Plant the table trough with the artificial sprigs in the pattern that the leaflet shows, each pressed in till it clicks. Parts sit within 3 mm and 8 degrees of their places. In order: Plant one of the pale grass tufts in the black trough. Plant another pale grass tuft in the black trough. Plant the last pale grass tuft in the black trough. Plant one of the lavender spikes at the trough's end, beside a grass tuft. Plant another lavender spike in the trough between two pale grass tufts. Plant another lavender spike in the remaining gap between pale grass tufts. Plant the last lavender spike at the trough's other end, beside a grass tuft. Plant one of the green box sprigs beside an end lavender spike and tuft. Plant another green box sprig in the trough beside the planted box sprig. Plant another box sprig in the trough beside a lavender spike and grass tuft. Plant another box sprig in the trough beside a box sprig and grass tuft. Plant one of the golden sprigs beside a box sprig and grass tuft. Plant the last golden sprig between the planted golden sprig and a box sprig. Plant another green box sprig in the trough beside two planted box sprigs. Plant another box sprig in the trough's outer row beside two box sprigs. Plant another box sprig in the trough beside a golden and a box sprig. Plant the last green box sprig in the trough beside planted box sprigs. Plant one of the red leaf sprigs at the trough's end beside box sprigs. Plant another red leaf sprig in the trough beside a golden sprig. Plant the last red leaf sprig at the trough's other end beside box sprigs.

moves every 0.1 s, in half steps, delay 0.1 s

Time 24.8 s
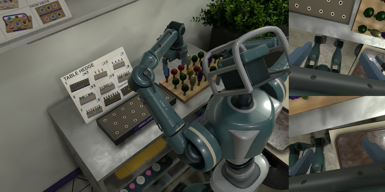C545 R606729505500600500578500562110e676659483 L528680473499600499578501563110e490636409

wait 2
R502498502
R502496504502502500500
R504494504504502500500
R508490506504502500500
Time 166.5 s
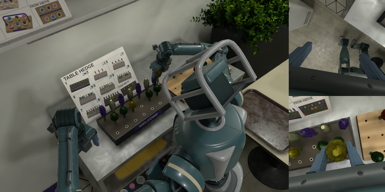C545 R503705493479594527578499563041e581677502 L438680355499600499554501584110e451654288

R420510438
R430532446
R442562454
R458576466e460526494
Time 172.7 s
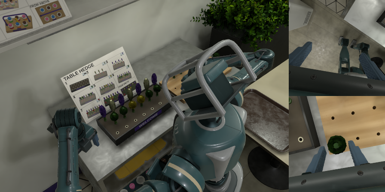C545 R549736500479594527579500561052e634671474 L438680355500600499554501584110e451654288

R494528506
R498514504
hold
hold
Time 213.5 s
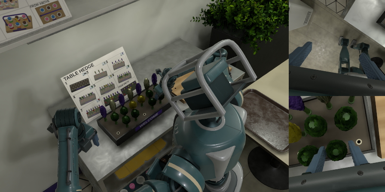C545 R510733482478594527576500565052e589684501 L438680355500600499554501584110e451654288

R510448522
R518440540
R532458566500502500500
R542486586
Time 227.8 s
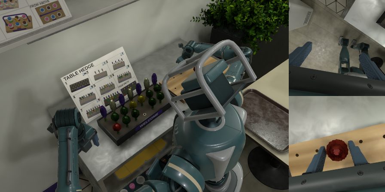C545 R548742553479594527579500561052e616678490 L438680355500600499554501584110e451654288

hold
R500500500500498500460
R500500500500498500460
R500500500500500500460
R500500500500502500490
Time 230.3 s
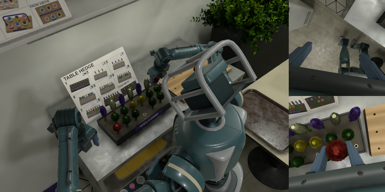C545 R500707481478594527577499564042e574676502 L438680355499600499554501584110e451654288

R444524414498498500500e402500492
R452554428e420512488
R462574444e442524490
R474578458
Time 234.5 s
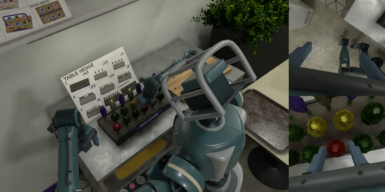C545 R489726463477594526576500565052e557681500 L437680355500600499554501584110e451654288

R566466562500502498500e594482514
R574484572
R576496572
R578500572
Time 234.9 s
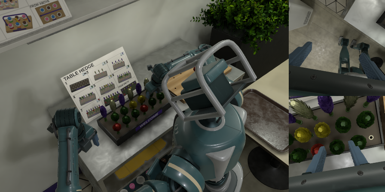C545 R501720475478594526576500564052e574679502 L438680355500600499554501584110e451655288

R578502572500502500500
R578506572
R578510572502502498500
R578512574
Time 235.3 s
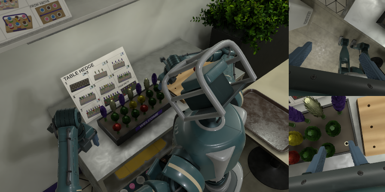C545 R520720492478594526577500564052e607678495 L438680355500600499554501584110e451655288

R578514574
R578514572500502500500
R578514574e570492448
R578512574e556500452
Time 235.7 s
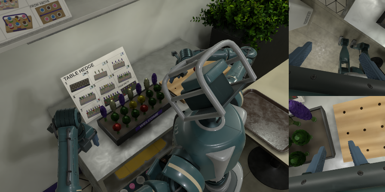C545 R537724508478594527578500563052e625676484 L438680355500600499554501584110e451654288

R578512572
R578512572
R576514570500502498500
R578514572
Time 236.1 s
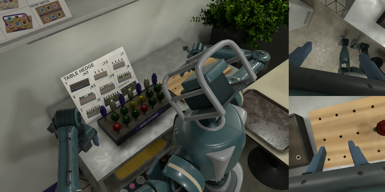C545 R552726522478594526578500563052e632676476 L438680355500600499554501584110e451654288

R576514572
R570512564502502500500e512506486
R562512556
R544510540
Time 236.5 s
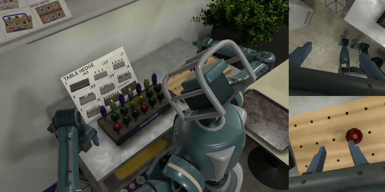C545 R569729537479594527579500562052e636675472 L438680355500600499554501584110e451654288

R530508528
R516504514
hold
R500500500
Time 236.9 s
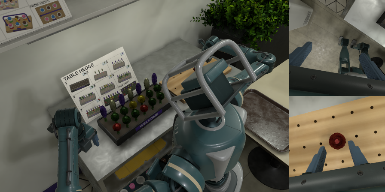C545 R576731543479594527579500562052e636676472 L438680355500600499554501584110e451654288

hold
R498502502
R496514504
R494528508
R490540512498500500500
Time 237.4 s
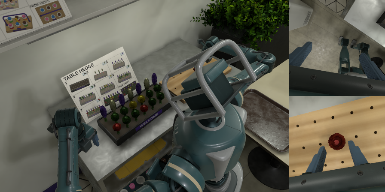C545 R575733544479594528579500562052e635676473 L438680355500600499554501584110e451654288

R490542514
R492536510
R496526506
R498512502
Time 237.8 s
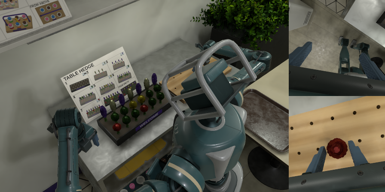C545 R573740546479594527579500562052e633676476 L438680355500600499554501584110e451654288

R498504500
hold
R500500500
R500500500500500500460
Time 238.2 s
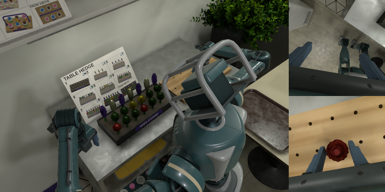C545 R573742547479594527579500561052e632676476 L438680355500600499554501584110e451654288

R500500500500500500460
R500500500500500500460
R500500500500500500490
R500496500500500500490
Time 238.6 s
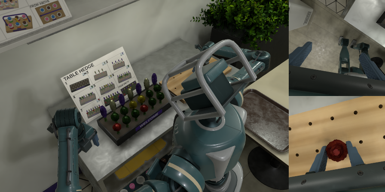C545 R573742547479594527579500561042e632676476 L438680355500600499554501584110e451654288

R500480500500500500490
R498462498
R490442490
R476432478
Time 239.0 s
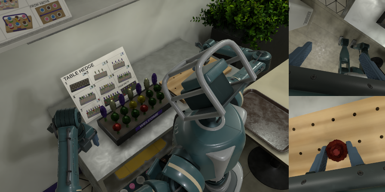C545 R572734546479594527579500562042e633675475 L438680355500600499554501584110e451654288

R456450454e502504498
R436474430500498500500e500506500
R424488418e492502508
R422492418500498500500e486500516
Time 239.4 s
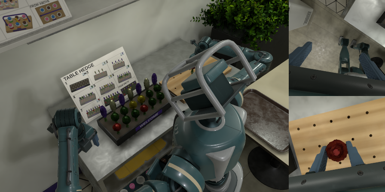C545 R560727532479594527578500562042e633676475 L438680355500600499554501584110e451655288

R424494418e480502522
R424496418
R424496418498496502500
R424496418
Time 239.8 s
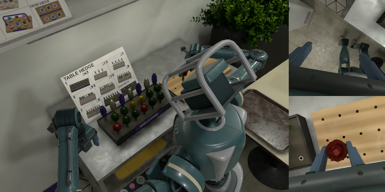C545 R543725514479594527577500563042e627676481 L438680355500600499554501584110e451654288

R424496416
R424496418500498500500
R430500426
R442504438500498500500
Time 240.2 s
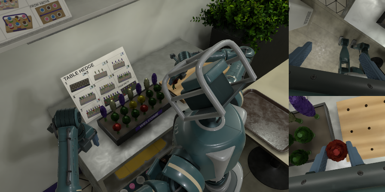C545 R529725499478594527577499564042e617677489 L438680355499600499554501584110e451654288

R464518462
R484528482
R496520494
R498506498
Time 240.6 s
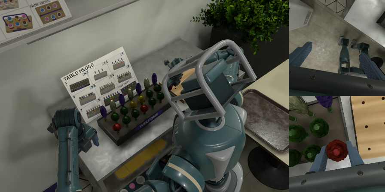C545 R522729492479594526576499565042e607679495 L438680355500600499554501584110e451654288

hold
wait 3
R502500502
hold
hold
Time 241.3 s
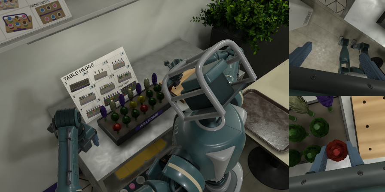C545 R522729492478594526576499565042e607679495 L438680355500600499554501584110e451654288

hold
R500504498
R500510496
R498518498
R496522502
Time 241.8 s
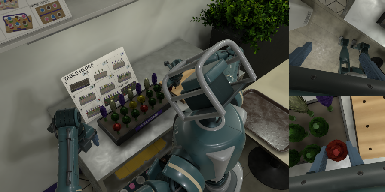C545 R522730492478594526576499565042e606680495 L438680355500600499554501584110e451654288

R498516502
hold
hold
hold
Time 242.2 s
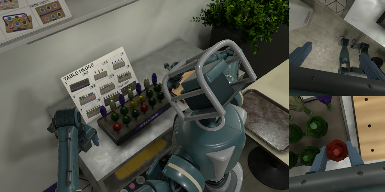C545 R522733492478594526576499565042e606680495 L438680355500600499554501584110e451654288

R500510500
R500522498
R500528498
R500528500
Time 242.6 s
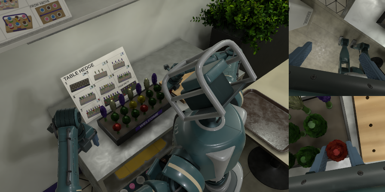C545 R522736492478594527576499565042e606681496 L438680355500600499554501584110e451654288

R502524500
hold
R500508500
R500496500
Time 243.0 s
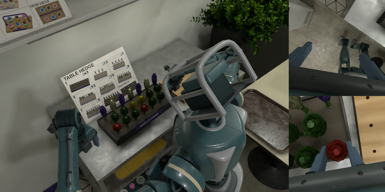C545 R522736492478594527576500565042e606681495 L438680355500600499554501584110e451654288

R500494498
hold
hold
hold
R500494498500500500510
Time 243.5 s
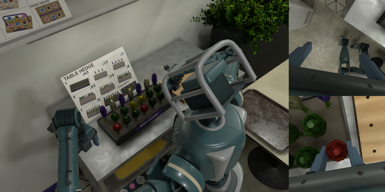C545 R522736492478594527576500565042e606681495 L438680355500600499554501584110e451654288

R500494498500500500509
hold
R502500500
R502498502
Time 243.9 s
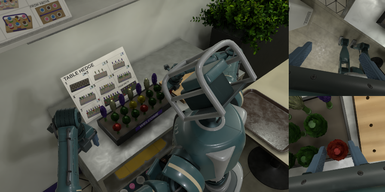C545 R522735492478594527576500565051e606680495 L438680355500600499554501584110e451654288

R500482500
R500462500
R500440500
R500424502
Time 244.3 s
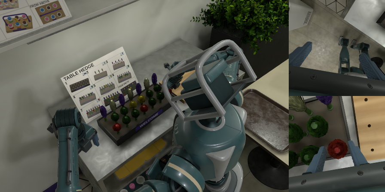C545 R522730492478594527576500565051e607679495 L438680355500600499554501584110e451654288

R500416500
R498422500
R498436500
R500458500
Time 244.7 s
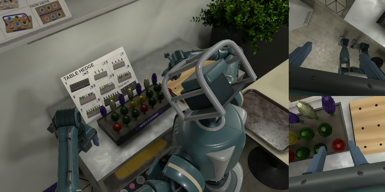C545 R522714492478594527576500565051e605678496 L438680355500600499554501584110e451654288

R500478500
hold
hold
hold
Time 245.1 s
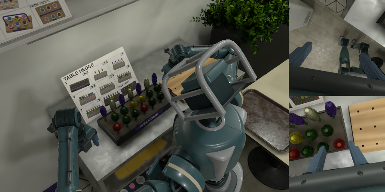C545 R522708492478594527576500565051e603677497 L438680355500600499554501584110e451654288

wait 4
R500486500500500500539
R500470500e494488502 Le500500502
R500456500
R500448500
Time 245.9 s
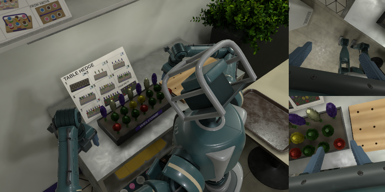C545 R522705492478594526576500565065e602676497 L438680355500600499554501584110e451654288

R500450500
R498456500
R498472500
R500490500
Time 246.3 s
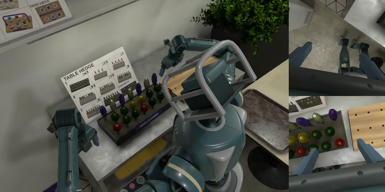C545 R522694491478594526576500565090e598673498 L438680355500600499554501584110e451655288

hold
hold
hold
hold
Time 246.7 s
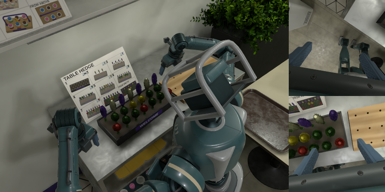C545 R522693492478594526576500565090e598673498 L438680355500600499554501584110e451655288

hold
hold
hold
hold
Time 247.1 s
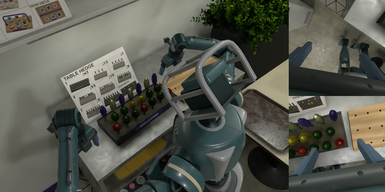C545 R522693492478594526576500565090e598673498 L438680355500600499554501584110e451655288

hold
hold
hold
hold
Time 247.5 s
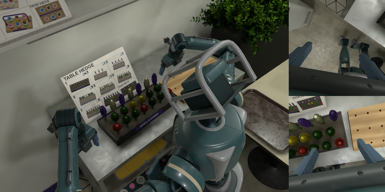C545 R522693492478594526576500565090e598673498 L438680355500600499554501584110e451655288

done
